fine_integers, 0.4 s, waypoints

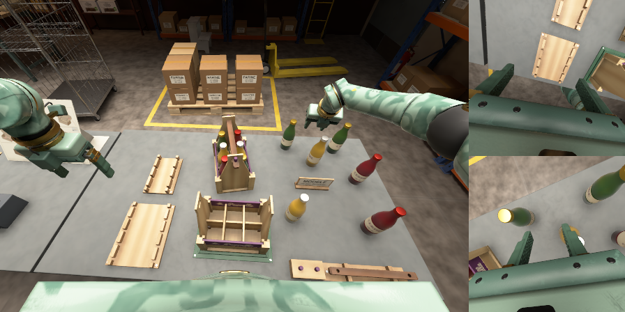R 652 -324 200, 37 -8 -93, -21 -98 0, 52. L 357 383 309, 0 0 -100, 0 -100 0, 110. Base. Head 0 52. Camera 105 2 694, 62 0 -78, 0 -100 0
65242,-32414,19999,30242,-3177,5868,5190,35667,38281,30904,31409,-32,0,11000,0,0,0,4,9000

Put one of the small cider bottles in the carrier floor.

65359,-32587,19832,30263,-3076,5861,5190,35757,38122,30940,31424,-31,-6,11000,2173,-4068,1415,0,9004
